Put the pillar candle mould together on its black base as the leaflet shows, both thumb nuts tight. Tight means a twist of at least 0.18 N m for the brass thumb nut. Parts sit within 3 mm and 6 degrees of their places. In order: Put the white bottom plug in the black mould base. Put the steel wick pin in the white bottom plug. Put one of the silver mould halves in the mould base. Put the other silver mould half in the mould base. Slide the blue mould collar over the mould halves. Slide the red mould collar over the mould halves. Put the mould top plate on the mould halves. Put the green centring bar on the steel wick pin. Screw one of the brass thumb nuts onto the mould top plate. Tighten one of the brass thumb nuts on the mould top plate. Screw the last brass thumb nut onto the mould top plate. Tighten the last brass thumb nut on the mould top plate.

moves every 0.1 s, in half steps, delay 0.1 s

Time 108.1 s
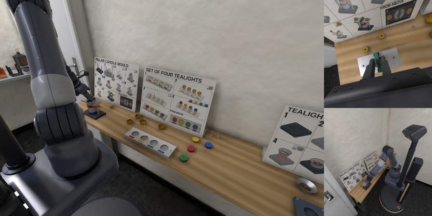C530 R392606460528587540583500444020e401490388

R496450492498514504500
R498444498496530508503
R498450508497550516500
R501460516499566522504
R501464520501572524500
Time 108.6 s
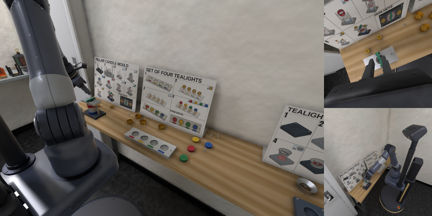C530 R391594460529590533568504427023e404487383

R501464522503574524500
R501468522507576524500
R501472522509578522505
R501482524511578519500
R501492524511580517500
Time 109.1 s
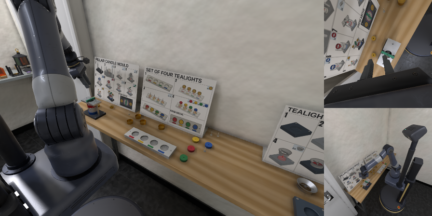C530 R391585466525595517504516401030e406488388

R501506524509582514500
R501518524507584514504
R499534524505584514500
R499544524503584514503
R499556524501584516500
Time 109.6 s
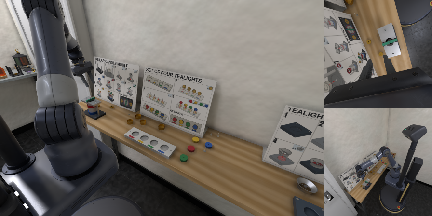C530 R391588473519598506432518429034e405495398

R499564524503584518500
R497574526505582518500
R497578524507576516503
R499582518507558512500
R499584510504538508500
